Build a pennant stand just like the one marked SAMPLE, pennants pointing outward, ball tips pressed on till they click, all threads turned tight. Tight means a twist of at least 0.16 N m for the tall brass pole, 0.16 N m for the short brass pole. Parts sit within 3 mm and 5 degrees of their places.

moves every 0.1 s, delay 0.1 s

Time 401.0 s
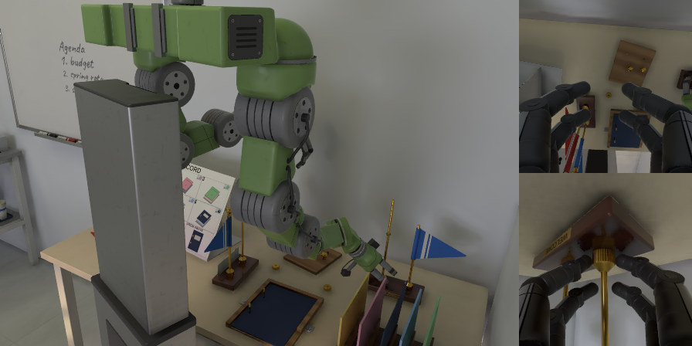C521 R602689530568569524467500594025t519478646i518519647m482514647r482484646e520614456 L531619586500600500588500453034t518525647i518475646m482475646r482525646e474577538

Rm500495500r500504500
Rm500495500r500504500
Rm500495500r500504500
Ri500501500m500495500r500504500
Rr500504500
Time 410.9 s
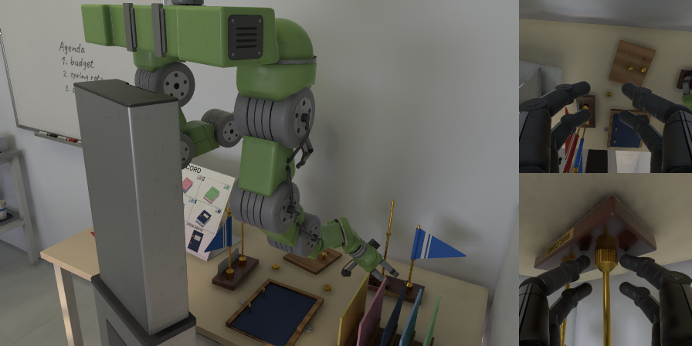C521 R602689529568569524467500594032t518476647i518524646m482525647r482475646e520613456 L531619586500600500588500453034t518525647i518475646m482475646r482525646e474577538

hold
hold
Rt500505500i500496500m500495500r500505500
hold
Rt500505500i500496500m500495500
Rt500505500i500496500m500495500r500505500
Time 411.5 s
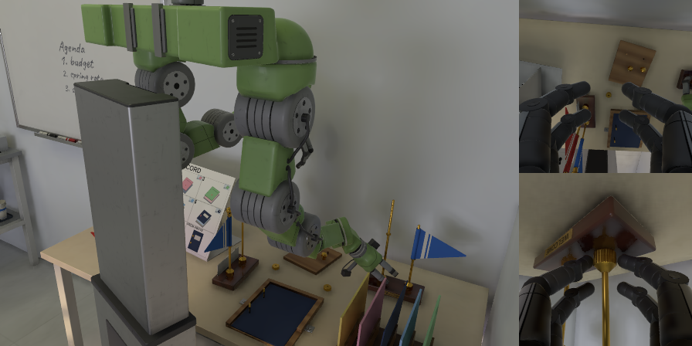C521 R602689530568569524467500594025t518480647i518521646m482521647r482479646e521613456 L531619586500600500588500453034t518525647i518475646m482475646r482525646e474577538

Rt500501500i500496500m500495500r500505500
Ri500501500m500495500
Rt500499499i500501500m500495500r500505500
Rm500495500r500505500
Rm500495500
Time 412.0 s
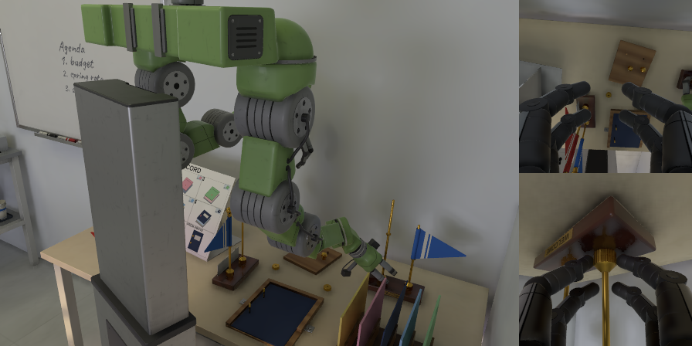C521 R602689530568569524467500594025t518480647i518521647m482514647r482485646e521613456 L531619586500600500588500453034t518525647i518475646m482475646r482525646e474577538

Rm500495500r500505500
Rm500495500r500505500
Rm500495500r500505500
Rm500495500r500505500
Ri500498499m500498499r500501499
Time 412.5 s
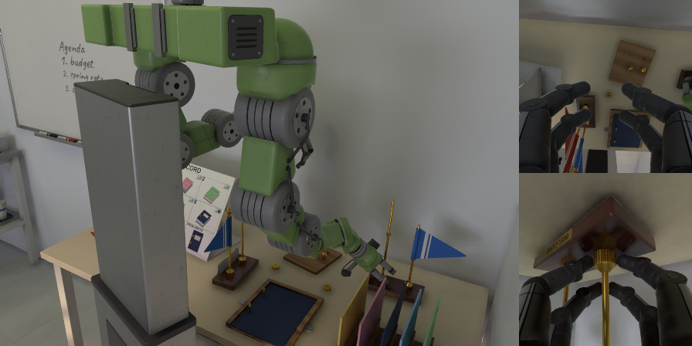C521 R602689530568569524467500594025t518480646i518521647m482507647r482492647e521613456 L531619586500600500588500453034t518525647i518475646m482475646r482525646e474577538

Rt500511496i500484494m500485492r500515492
Rt500521491i500470486m500472482r500528483
Rt500527487i500463480m500465475r500535476
Rt500525488m500466476
Ri500465481r500533477
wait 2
R499499499501504499500
R499499499501509499500
R499499499500511500500
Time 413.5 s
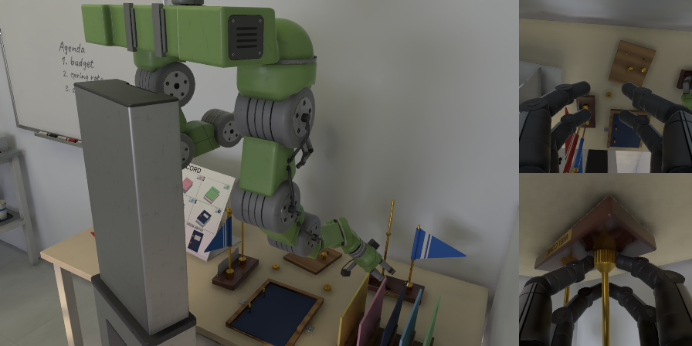C521 R602689530569569522470499595019t518482646i518517645m482504645r482495645e521613457 L531619586500600500588500453034t518525647i518475646m482475646r482525646e474577537

R499499499500510500500
R499499499500507500500
hold
hold
R499499499500502500500
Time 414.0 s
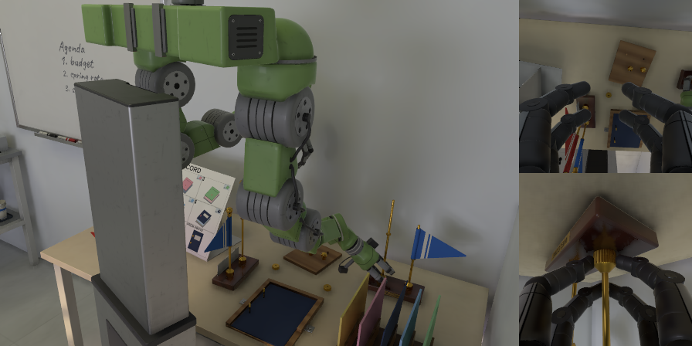C521 R602689529571569513482500598019t518482646i518517645m482504645r482495645e522612461 L531619586500600500588500453034t518525647i518475646m482475646r482525646e474577537

R499499499500505500500
R499498499500510500500
R499498499500513500500
R499499500500514500500
R499499500500513501500
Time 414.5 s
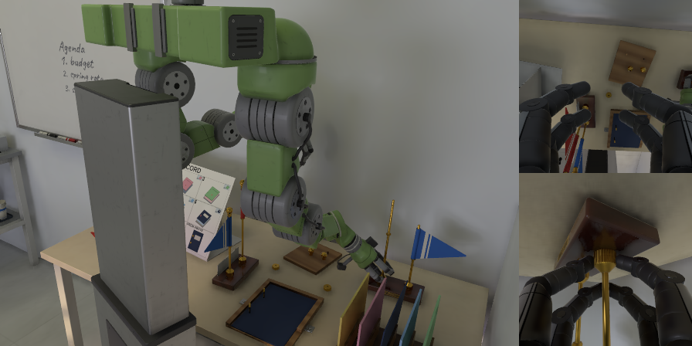C521 R602690529573569503497500600019t518483646i518517645m482504645r482495645e523611466 L531619586500600500588500453034t518525647i518475646m482475646r482525646e474577537

R499498500500511501500
R499498499500508500500
hold
hold
R499498499501501500500
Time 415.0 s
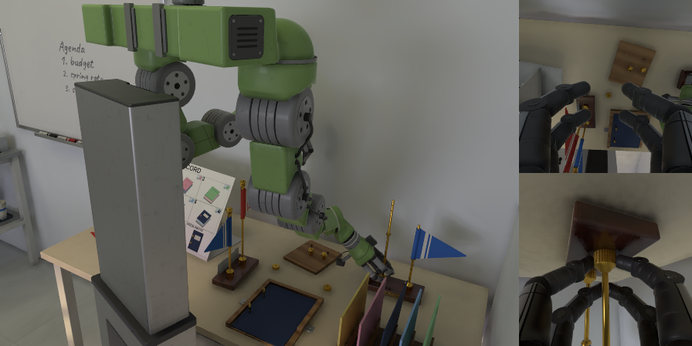C521 R602690529572569492511500599019t518482646i518517645m482504645r482495645e526609473 L531619586500600500588500453034t518525647i518475646m482475646r482525646e474577537

hold
hold
R499499500500502500500
R499499500500505500500
R499499500500509501500
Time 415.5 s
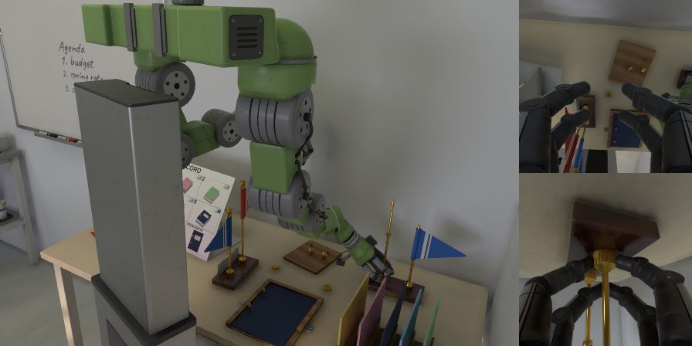C521 R602690529572569491514499599019t518482646i518517645m482504645r482495645e526608474 L531619586500600500588500453034t518525647i518475646m482475646r482525646e474577537

R499499500500512501500
R499499500500513500500
R499499500500513500500
R499498499501511500500
R499498499501508500500
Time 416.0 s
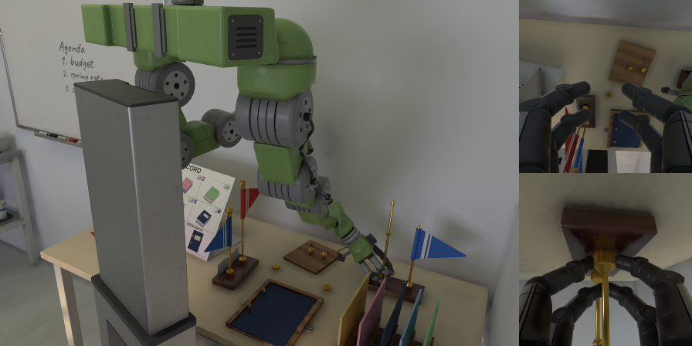C521 R602690528568569476534500594019t518482646i518517645m482504645r482495645e531602485 L531619586500600500588500453034t518525647i518475646m482475646r482525646e474577537

hold
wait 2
Rt500513494i500481492m500482490r500518490
Rt500499500i500499500m500499500r500501500
Ri500501500m500501500r500499500
Rt500499500i500502500m500501500r500499500
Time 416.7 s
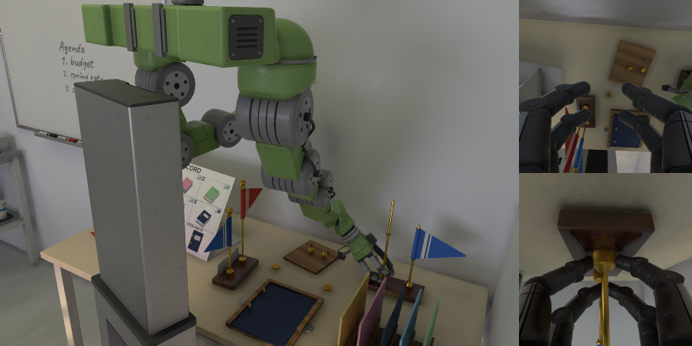C521 R602690528567569473538499593020t518481646i518517645m482505646r482494645e532600490 L531619586500600500588500453034t518525647i518475646m482475646r482525646e474577537

Rt500499500i500502500m500501500r500499500
Rt500499500i500503500m500502500r500498500
Rt500493500i500507500m500511500r500488500
Rt500493500m500516500r500485500
Rt500495500i500503500m500515500r500486500
Rt500500501i500500501r500492501
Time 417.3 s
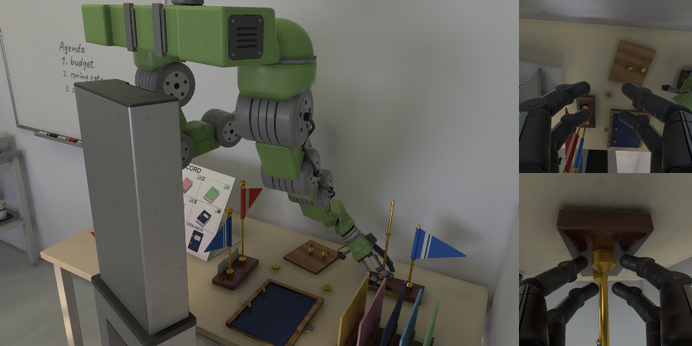C521 R602690528567569473538499592036t518472646i518525646m482518646r482481646e532600490 L531619586500600500588500453034t518525647i518475646m482475646r482525646e474577537

Rt500503501i500500501
Rt501504500
Rr500499500
hold
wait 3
R499498498
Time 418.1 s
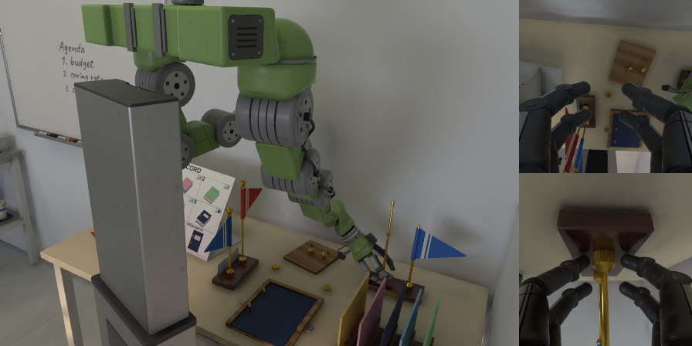C521 R602690528567569473538499592033t519476647i518525647m482524646r482475647e532600490 L531619586500600500588500453034t518525647i518475646m482475646r482525646e474577537

hold
hold
hold
R500499499500497500500
R500499499500493500500
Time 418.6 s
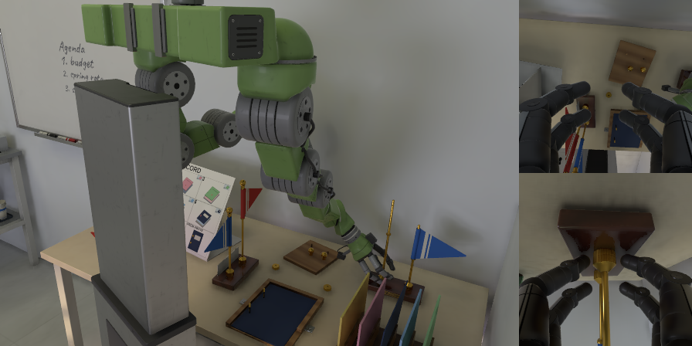C521 R602689528567569473538499593033t519476647i518525647m482524646r482475647e532600489 L531619586500600500588500453034t518525647i518475646m482475646r482525646e474577537

R499499498500489500500
R499498497500486500500
R499499497500483500500
R499499498500482500500
R499500499500482499500
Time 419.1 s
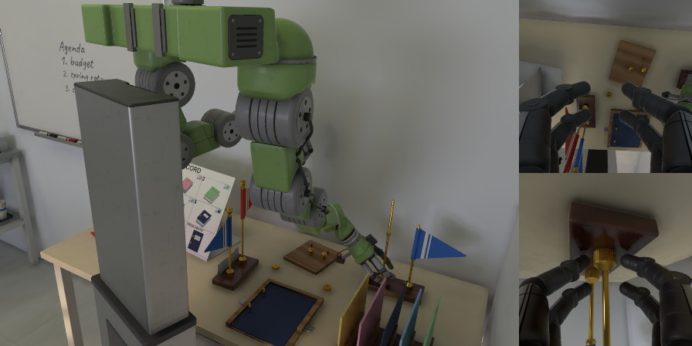C521 R602689528571570489515500599033t519476647i518525647m482524646r482475647e527606477 L530618586500600500588500453034t518525647i518475646m482475646r482525646e474577537

R500500500500482499500
R499500499500482500500
R499499499500482500500
R499499498501483500500
R499499499501484499500
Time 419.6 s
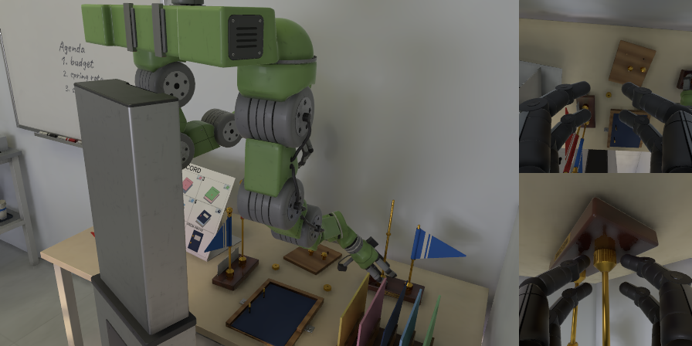C521 R602689529571570512484500599033t519476647i518525647m482524646r482475647e522611463 L531619586500600500588500453034t518525647i518475646m482475646r482525646e474577538

R499500499500487499500
R500500500500491500500
R500500499500495500500
hold
hold
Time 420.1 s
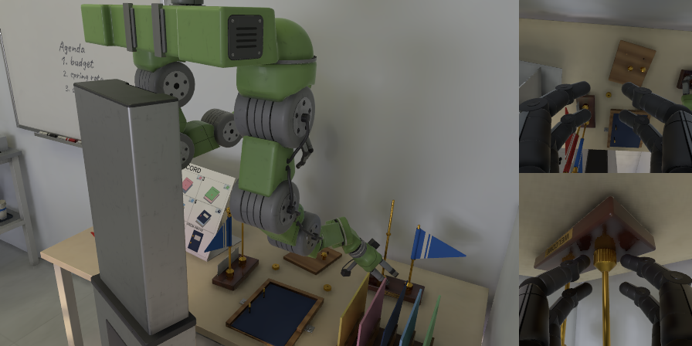C521 R602689529568569524467500594033t519476647i518525647m482524646r482475647e521612456 L531619586500600500588500453034t518525647i518475646m482475646r482525646e474577538

hold
hold
hold
R499499500
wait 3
R500500499t500505500i500495500m500496500r500505500
hold
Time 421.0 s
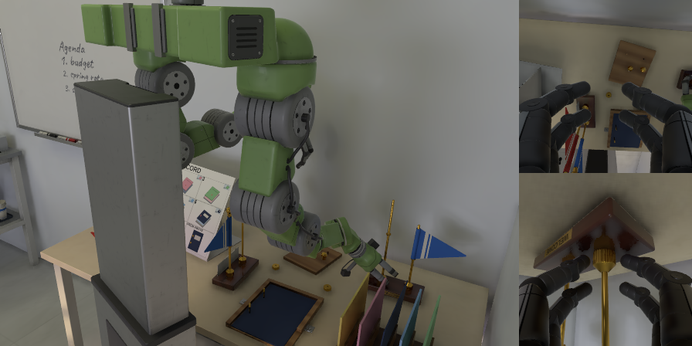C521 R601689530568569524467500594033t519476647i518525647m482524646r482475647e520612456 L531619586500600500588500453034t518525647i518475646m482475646r482525646e474577538

Rt500505500i500495500r500505500
Rt500505500i500495500m500496501r500505500
Rt499500500i500495500m500496501r500505500
Ri500499500m500496500r500505500
Rm500494500r500505500
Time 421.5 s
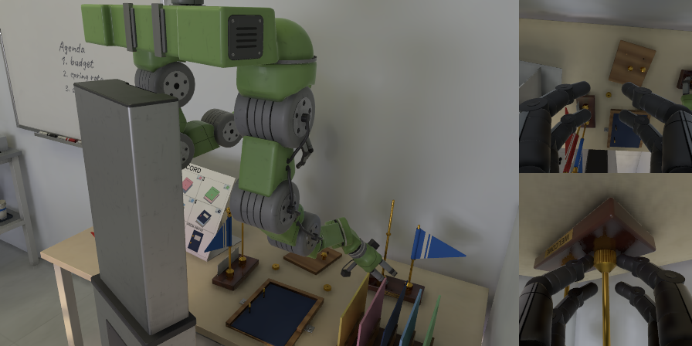C521 R602689530568569524467500594023t518480647i518519647m482518647r482483647e520612456 L531619586500600500588500453034t518525647i518475646m482475646r482525646e474577538

Rm500494500r500505500
Rm500495500r500505500
Rm500494500r500505500
Rm500494500r500505500
Rm500494500r500505500
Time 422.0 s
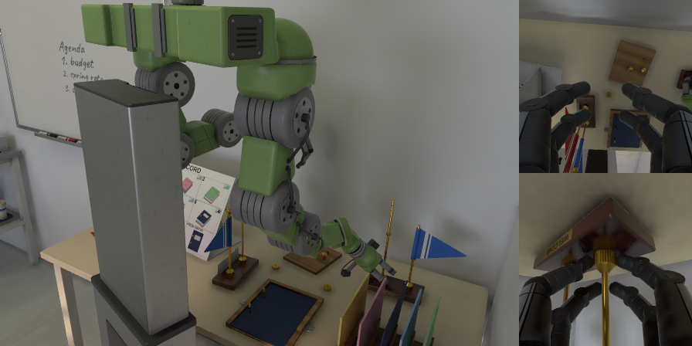C521 R602689530568569524467500594024t518480647i518520647m482511647r482490647e521612456 L531619586500600500588500453034t518525647i518475646m482475646r482525646e474577538

Rt500501500i500498500r500503500
Rt500511496i500484494m500486493r500513493
Rt500521491i500470486m500474484r500526484
Rt500528486i500462478m500466475r500534475
Rt500526487r500533477
Rt500526487
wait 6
R499499500500504500500
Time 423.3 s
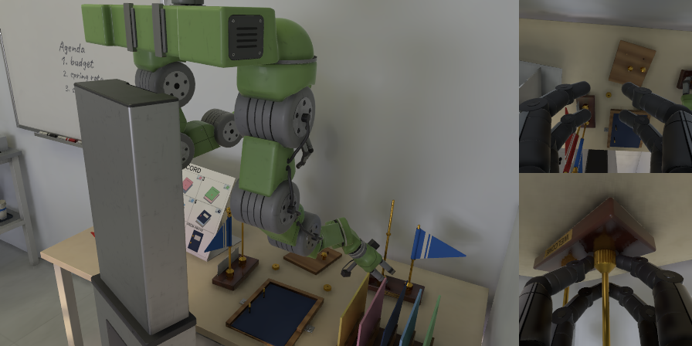C521 R602690530568569524467500594019t518483646i518517646m482505645r482495645e521612456 L531619586500600500588500453034t518525647i518475646m482475646r482525646e474577537

R499499500500509500500
R499499500500511500500
R499498499500510500500
R499498499500506500500
hold
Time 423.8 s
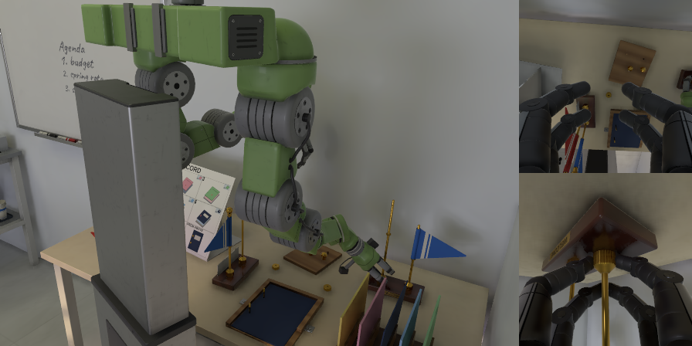C521 R602690529571569515479500598018t518482646i518517646m482505645r482495645e522612460 L531619586500600500588500453034t518525647i518475646m482475646r482525646e474577537

hold
hold
hold
R499498499500505500500
R499498499500510500500
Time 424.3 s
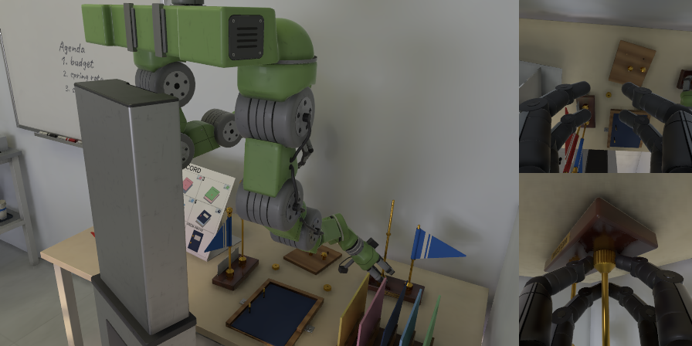C521 R602690529571569514481500598018t517482646i518517646m482505645r482495645e522612461 L531619586500600500588500453034t518525647i518475646m482475646r482525646e474577537

R499498499500512500500
R499498500500511500500
hold
R499498499500503500500
Rt501527486i499465481
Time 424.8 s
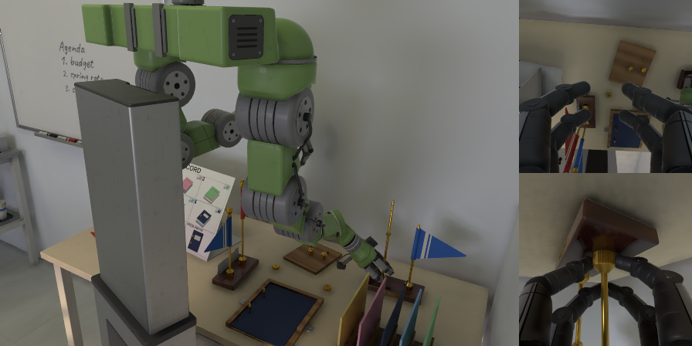C521 R602690529572569502497500600018t517482646i518516645m482505645r482495645e524610467 L531619586500600500588500453034t518525647i518475646m482475646r482525646e474577537

hold
hold
R499498499501503500500
R499498499501506500500
R499498499500508500500
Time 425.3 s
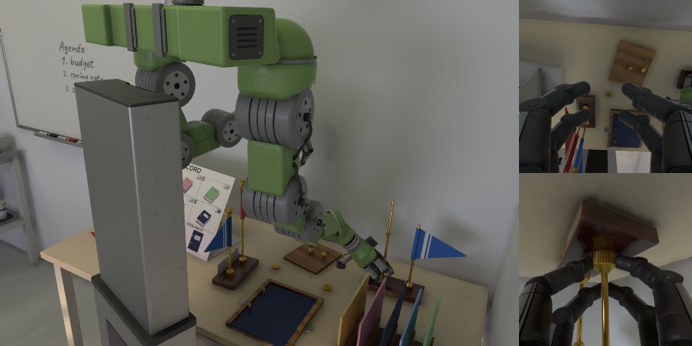C521 R602690529572569501499499600018t517482646i518516645m482505645r482495645e524610468 L531619586500600500588500453034t518525647i518475646m482475646r482525646e474577537

R499498499500508500500
hold
hold
hold
hold
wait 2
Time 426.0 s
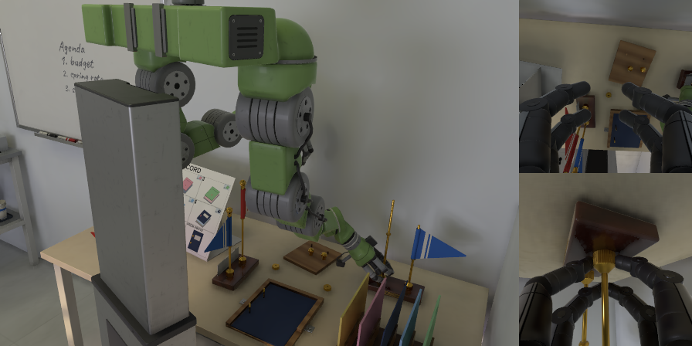C521 R602690529572569495507500600018t517482646i518516645m482505645r482495645e525609471 L531619586500600500588500453034t518525647i518475646m482475646r482525646e474577537

R499497499
hold
Ri499465481
Ri499465481
Ri499465481
R499497499500503500500i499465481
R499497499500506500500i498465481
R498498499500507500500t501528486i498465481
R498498498500508500500i498465481
R498497498500507500500t501527486i498465481
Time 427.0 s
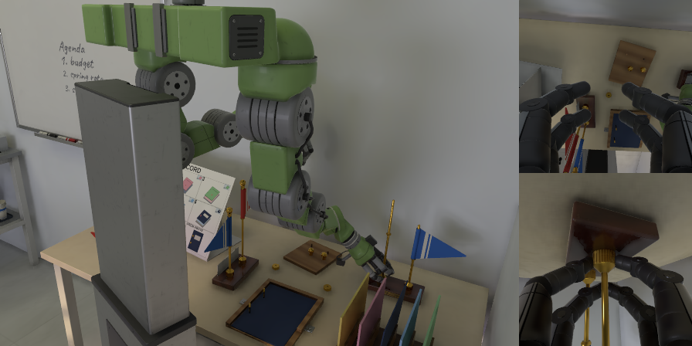C521 R602690529572569491512500599018t517482646i518516645m482505645r482495645e526608474 L531619586500600500588500453034t518525647i518475646m482475646r482525646e474577537

Rt501528486i498465481
Ri498465481
Ri498465481
Ri498465481
Rt501515494i499481492m500482490r500518490
Rt500499500i500499500m500499500r500501500
Ri500501500m500501500r500499500
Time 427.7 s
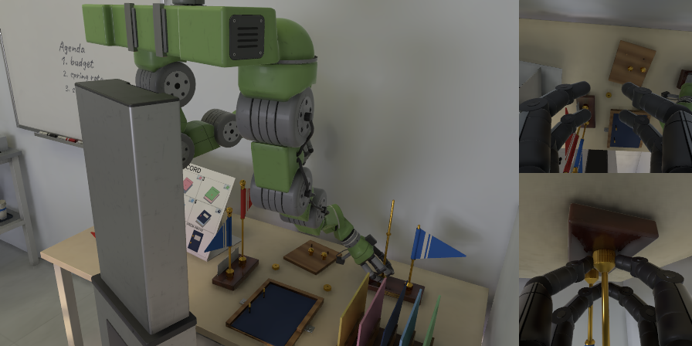C521 R602689529571569487518500598020t518482646i518517646m482505645r482495645e527607477 L531619586500600500588500453034t518525647i518475646m482475646r482525646e474577537

Rt500498500i500501500m500501500r500499500
Ri500501499m500501499r500499499
Rt500498499i500501499m500502499r500498499
Rt500493500i500507500m500512500r500488500
Rt501494500i500509501m500516501r500484501
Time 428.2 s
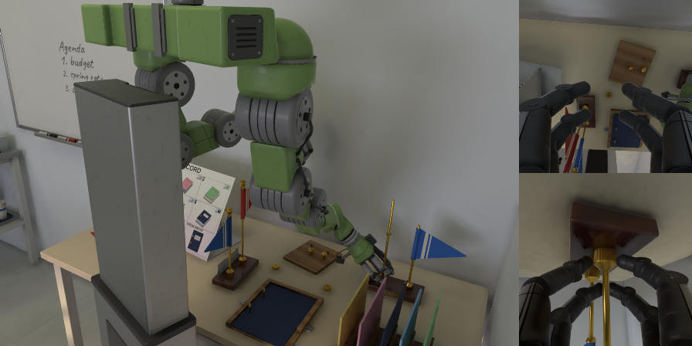C521 R602689528571569487519500598026t518478646i518521646m482508645r482492645e527607477 L531619586500600500588500453034t518525647i518475646m482475646r482525646e474577537

Rt501497500i500507501m500514501
Rt501501500i500501501r500492501
Rt500502500i500497500m500504500
hold
Rr500499500
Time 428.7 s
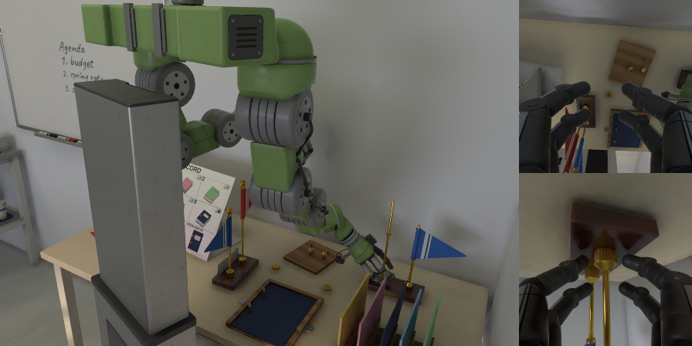C521 R602689528571569487519500598035t519475646i518526647m482524646r482477646e527607477 L530619586500600500588500453034t518525647i518475646m482475646r482525646e474577537

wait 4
R500500499
hold
hold
hold
R499499500501497500500
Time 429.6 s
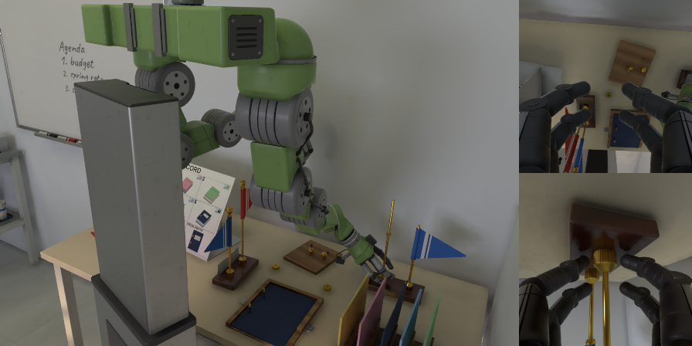C521 R602689528571569487519500598033t518475646i518525647m482525646r482476646e527607477 L531619586500600500588500453034t518525647i518475646m482475646r482525646e474577537

R499499499500494500500
R499500498500490500500
R500499499500487500500
R500500498500485500500
R500499499500485500500
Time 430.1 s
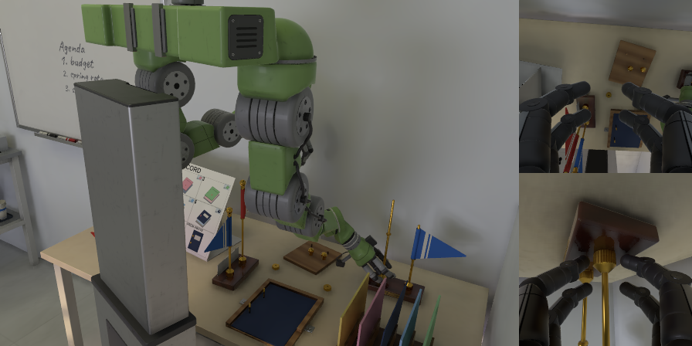C521 R602689529572569498503500600033t518476646i518525646m482525646r482476646e525609471 L530619586500600500588500453034t518525647i518475646m482475646r482525646e474577537

R499500499500485500500
R500499500501485500500
R500500499501485500500
R500499499500485500500
R499499499500488499500
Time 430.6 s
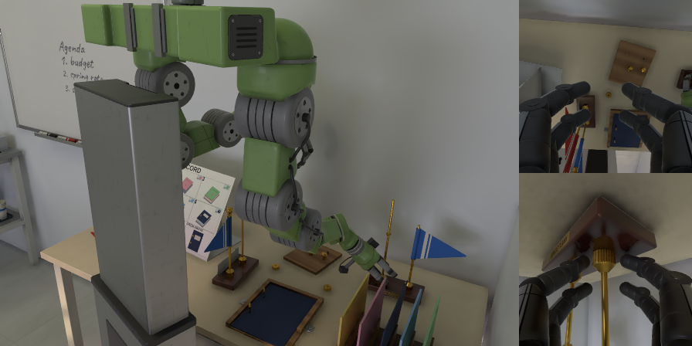C521 R602690530570570517476499597033t518476646i518525646m482525646r482476646e522612460 L531619586500600500588500453034t518525647i518475646m482475646r482525646e474577538

R499499499501492499500
hold
hold
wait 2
R499499500500499500500
Rt500505500i500495500m500496500r500505500
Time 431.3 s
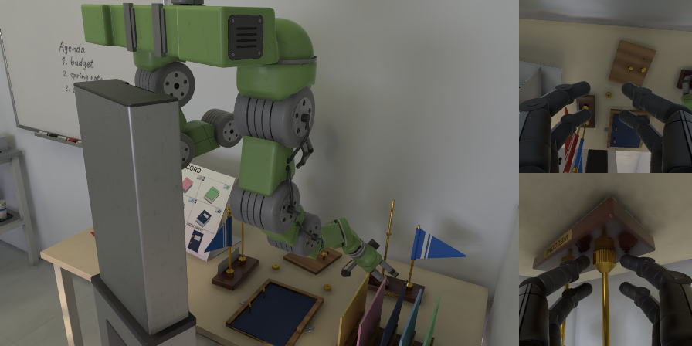C521 R602689530568569524467499594033t518476646i518525646m482525646r482476646e520613456 L531619586500600500588500453034t518525647i518475646m482475646r482525646e474577538

R500499499500500500500
Ri500495500m500496500
Rt500505500i500495500m500496500r500505500
Rt500499500i500495500m500496500r500504500
Rt500499500i500500499m500496500r500504500
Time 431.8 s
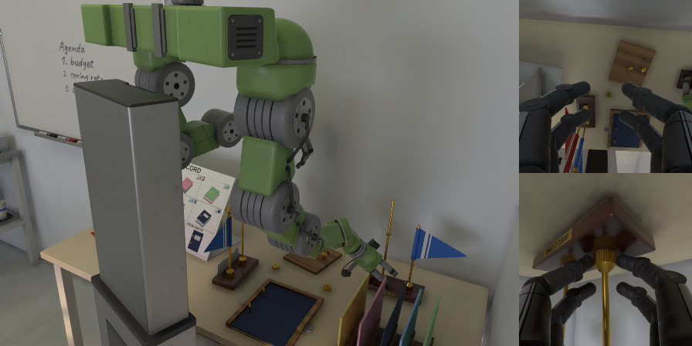C521 R602689530568569525467499594024t518480647i518520647m482520646r482481646e521612456 L531619586500600500588500453034t518525647i518475646m482475646r482525646e474577538

Ri500500499m500496500r500505500
Ri500501500m500496500
R499499499m500496500r500505500
Rm500496500r500505500
Rm500496500r500505500
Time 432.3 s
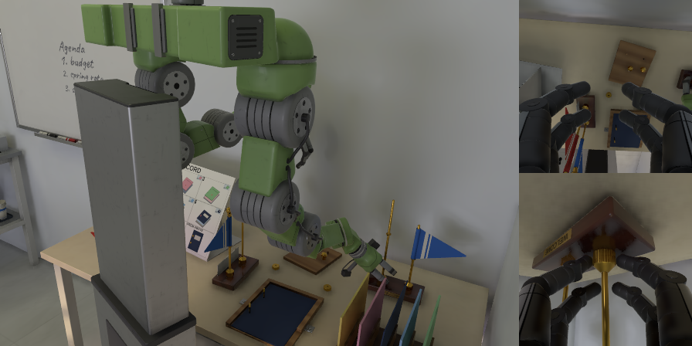C521 R602689530568569525467499594025t518479647i518520647m482514646r482487646e521612456 L531619586500600500588500453034t518525647i518475646m482475646r482525646e474577538

Rm500496500r500505500
Rm500496500r500505500
Rm500496500r500504500
Rm500495500r500503500
Rm500495500
